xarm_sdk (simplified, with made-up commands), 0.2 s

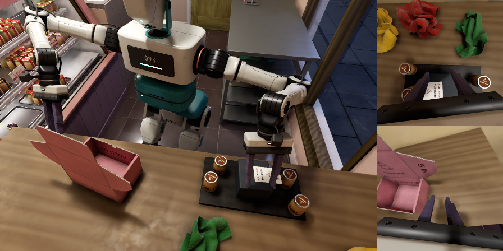R 499 -213 145, 50 21 -84, 1 -97 -24, 32. L 388 521 128, 34 15 -93, 42 -91 0, 68. Base. Camera 811 452 767, -63 -27 -73, -40 91 1
right.set_servo_cartesian([499.4, -213.1, 145.5, -164.1, -29.1, -7.1])
right.set_gripper_position(215)
left.set_servo_cartesian([388.0, 520.7, 127.9, 179.7, -21.7, 24.7])
left.set_gripper_position(449)
base.move(0.0, 0.0, 0.0)

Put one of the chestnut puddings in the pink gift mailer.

right.set_servo_cartesian([499.6, -213.0, 145.8, -164.2, -29.2, -7.0])
left.set_servo_cartesian([373.4, 571.8, 126.2, 180.0, -21.9, 27.1])
base.move(0.1, 0.0, 0.0)
